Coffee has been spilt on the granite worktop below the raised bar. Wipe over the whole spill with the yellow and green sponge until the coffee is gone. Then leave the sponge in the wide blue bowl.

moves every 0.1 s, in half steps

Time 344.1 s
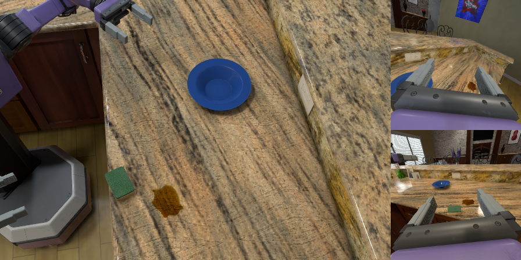C560 R403738340587507548549487413094e271732310 L468721457578507438438490422094e389773542

hold
L497506487503502503500
L492514470507504506500
L486526440514508509500
L480538414520510512500
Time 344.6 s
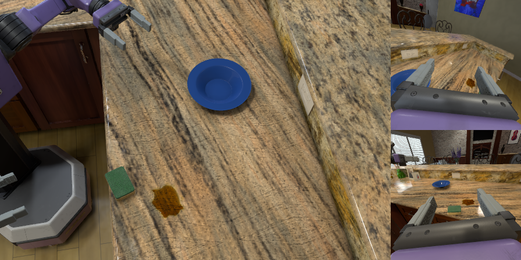C560 R403738340587507548548487413094e271732310 L467724450576513436436492423094e391770542

L475550395523512515500
L473556388525514518500
L473560388527514518500
L474562390527514518500
L474566392527514518500
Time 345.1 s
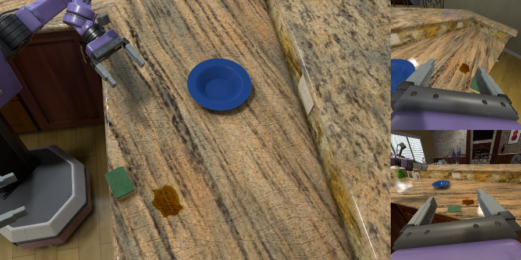C560 R403738340587507548548487413094e271732310 L462737425565536434429498429094e405753537

L474568394526514520500
L473570396526514520500
L473574398527514518500
L474580402527516518500
L473582406527516518500
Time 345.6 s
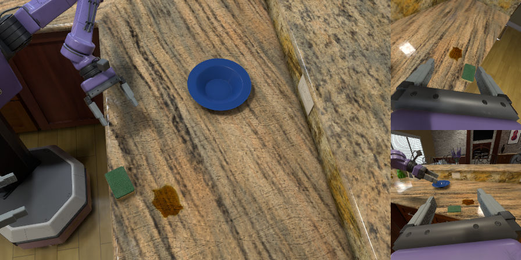C560 R403738340587507548548487413094e271732310 L456754402551559437422501437094e419733522

L474588411527516518500
L475592415527514518500
L478598422526514520500
L479600428524514520500e533494401
L482598441523514517500e529508410
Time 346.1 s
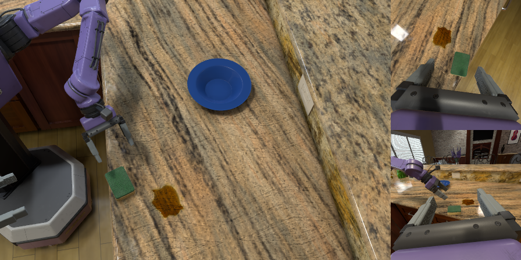C560 R403738340587507548548487413094e271732310 L451775384535577447416501446094e428724499

L485592454521512515500
L491574467516510512500
L492556480512508509500
L496532489
hold
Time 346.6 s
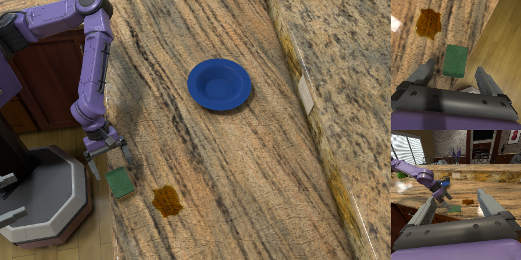C560 R403738340587507548549487413094e271732310 L449790378525585454412500452094e432727486

L500502500
L500500502500500500500
hold
L500500500
L503512495
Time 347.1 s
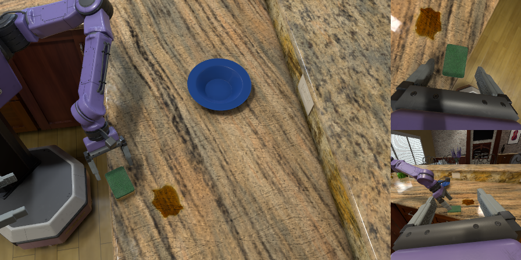C560 R403738340587507548549487413094e271732310 L449790378525585454412500452094e432727485

L507530487
L510552480
L511564476
L511560478
L510550484
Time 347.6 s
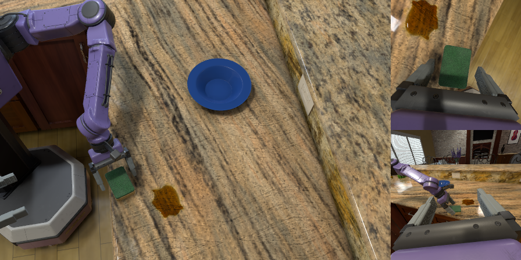C560 R403738340587507548548487413094e271732310 L451801373525585454412500452094e433731480

L506530491
L503516497
hold
hold
hold
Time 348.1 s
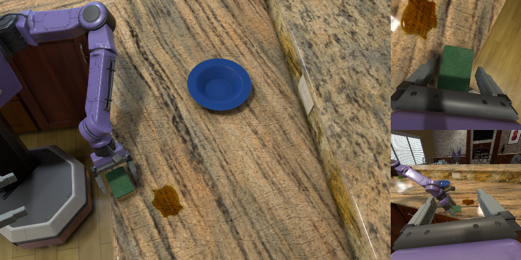C560 R403738340587507548549487414094e271732310 L452804372525585454412500452094e434733478

L498498500500500500460
L500498500500500500460
L500498500500500500460
L500500500500500500487
hold
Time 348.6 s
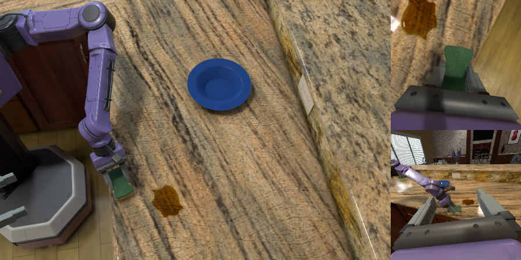C560 R403738340587507548549487413094e271732310 L452804372525585454412500452045e434733478

L500502500500500500497
hold
hold
L507480497500494500500
L519460490500488500500
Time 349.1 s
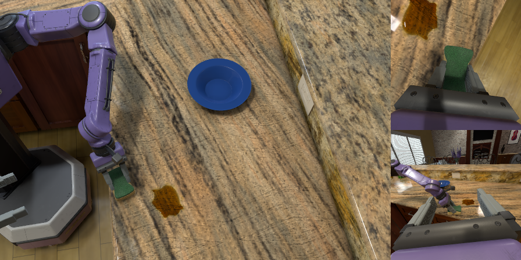C560 R403738340587507548549487413094e271732310 L452802372526585454413500450044e434733478

L549448470500476500500
L576460453500468500500
L592482442500464500500
L588504443500468500500
L568518457500474500500
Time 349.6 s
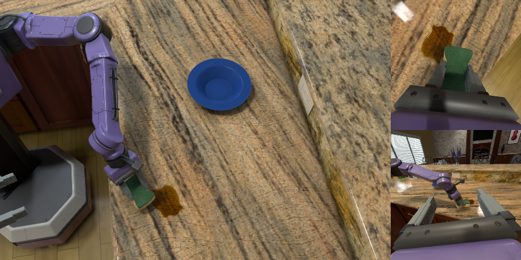C560 R403738340587507548548487413094e271732310 L469797362535585462427500432044e432732465

L547520473498482500500
L523514489498490498500
L509506496
hold
hold
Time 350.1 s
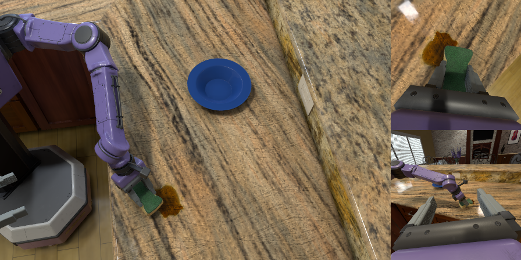C560 R403738340587507548549487414094e271732310 L473799359538585464431500427044e431734458

hold
L507516495
L514532493
L523538499
L529528510
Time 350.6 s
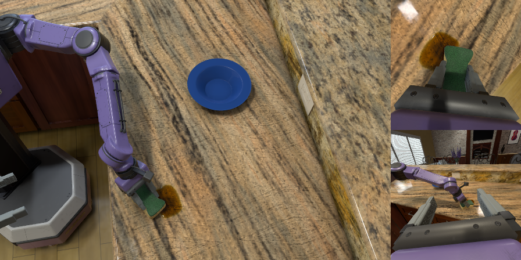C560 R403738340587507548548487413094e271732310 L476804358538585464431500427044e431737456

L540514531
L551510550
L562508562
L562506562
L561506548
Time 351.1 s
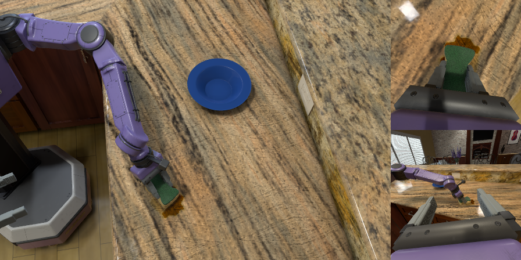C560 R403738340587507548549487414094e271732310 L487805369538585463431500427044e433739463

L558506527
L546506497
L527506471
L496506452
L470506440
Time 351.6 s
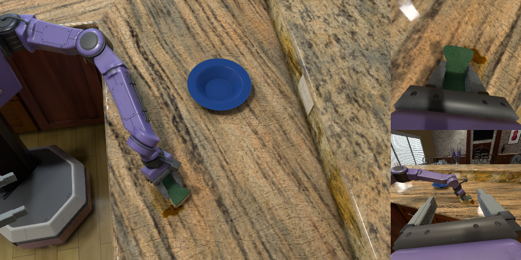C560 R403738340587507548549487414094e271732310 L493805366538585464431500427044e433742459

L451506434
L443504433
L453504435
L470504438
L500506453
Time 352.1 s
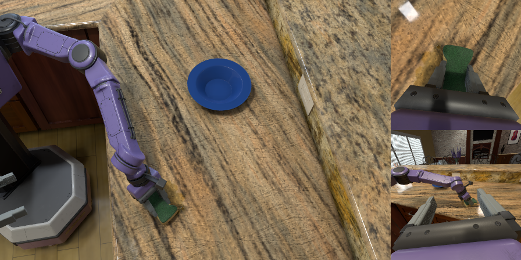C560 R403738340587507548548487413094e271732310 L484805352539585464431500427044e429742448

L525506471
L545506501
L557504529
L563506550
L565504561
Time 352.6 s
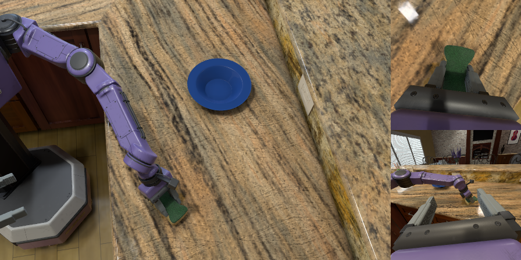C560 R403738340587507548548487413094e271732310 L494805355538585464431500427044e427746444

L557504559
L548498551
L534484540
L523464536
L517438536
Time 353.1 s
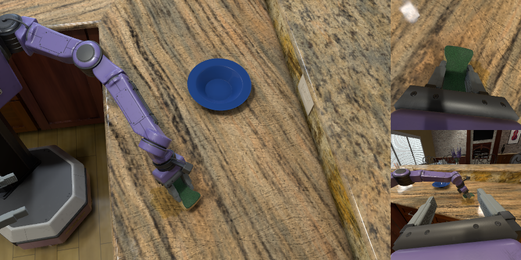C560 R403739340587507548549487414094e271732310 L503801365538585464431500427044e430746450

L515420544
L518420557
L521434566
L520458561
L515478546
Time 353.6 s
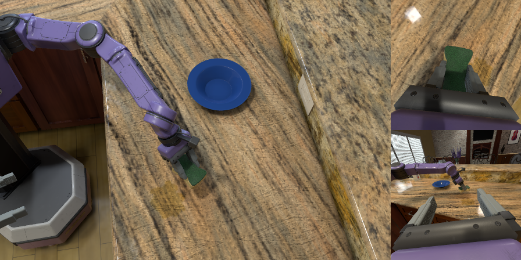C560 R403738340587507548549487414094e271732310 L507786378539585464431500427044e433737462

L509492526
hold
hold
hold
hold
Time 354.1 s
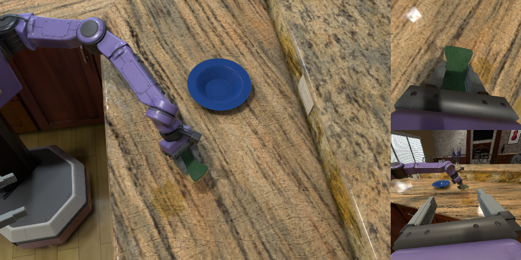C560 R403738340587507548548487413094e271732310 L508786380538585464431500427044e433736465

L506500522500498500500
L511500543500494500500
L523498576500490500500
L530498598500490500500
L535500616500488500500
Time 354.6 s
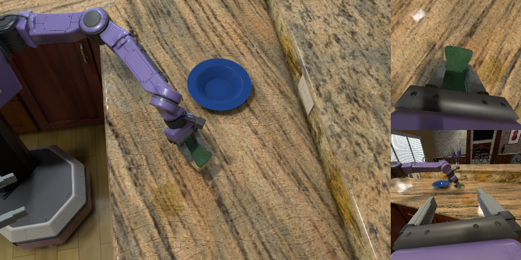C560 R403738340587507548549487414094e271732310 L512786394540585466435500424044e434736474

L536500620500488500500
L536500620500488500500
L536500620500488500500
L534500620500486500500
L534500620500486500500
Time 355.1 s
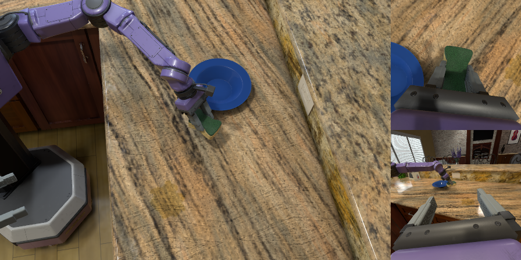C560 R403738340587507548549487414094e271732310 L519786421544585470443500418044e433736492

L536500620500486500500
L536498620500488500500
L536500620500488500500
L536502620500488498500
L536506618500486498500
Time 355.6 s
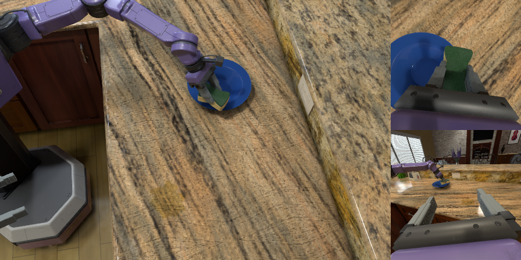C560 R403738340587507548549487414094e271732310 L527786448547584474452500412044e430738505

L535512616498486498500
L528532598498488500500
L523554576500490500500
L515564546500492500500
L507560524
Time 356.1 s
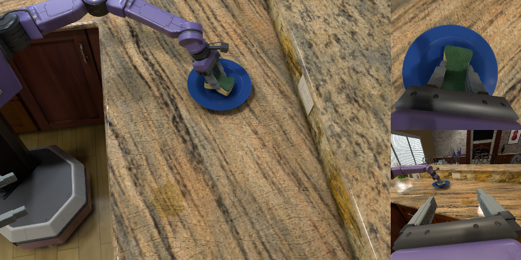C560 R403738340587507548549487413094e271732310 L533796467549584477459499409044e428742510

L502548509
L500536502
L500520500
hold
hold
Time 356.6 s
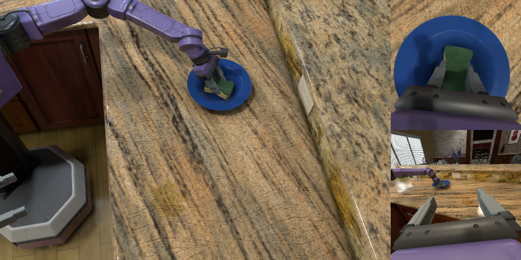C560 R403738340587507548549487413094e271732310 L533802467550584478460500409044e428744510

hold
L500500500500498500540
hold
hold
hold
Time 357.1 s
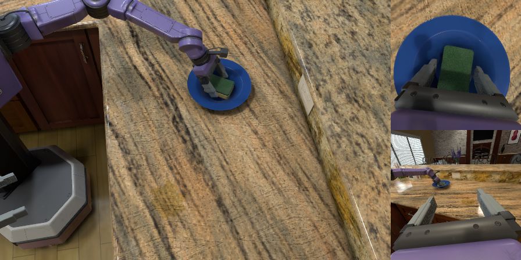C560 R403738340587507548549487413094e271732310 L533802467550584478460499408084e428744510

L498490500
L494474501
L489452506
L479428510
L468412514
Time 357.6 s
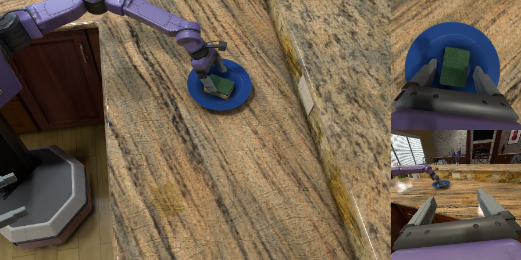C560 R403738340587507548549487414094e271732310 L531792468550584478460500408084e427742513

L459406518
L455414519
L459426518
L466444515
L475460511
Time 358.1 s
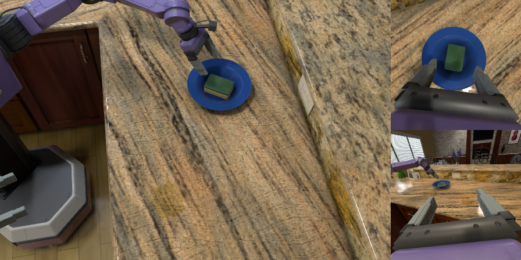C560 R403738340587507548549487414094e271732310 L522775472550584478460500408084e420740522

L484476507
hold
hold
hold
hold
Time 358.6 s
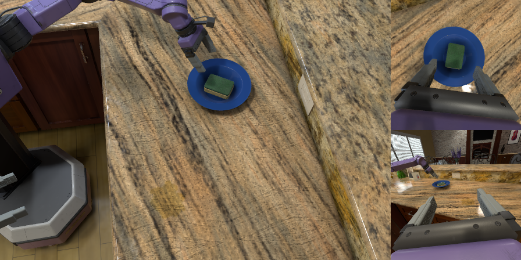C560 R403738340587507548549487413094e271732310 L520773473550584478460500408084e419739523

L498500500
hold
hold
hold
hold
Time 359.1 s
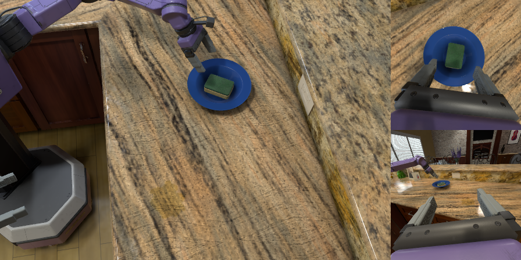C560 R403738340587507548549487413094e271732310 L520773473550584478460500408084e419740523

hold
hold
hold
hold
hold
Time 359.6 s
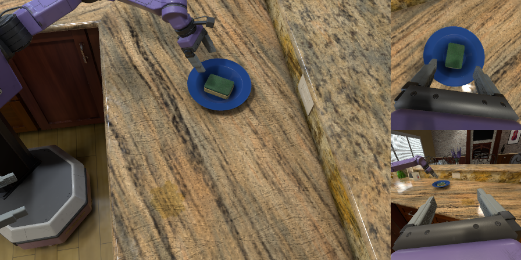C560 R403738340587507548549487413094e271732310 L520773473550584478460500408084e419740523

done
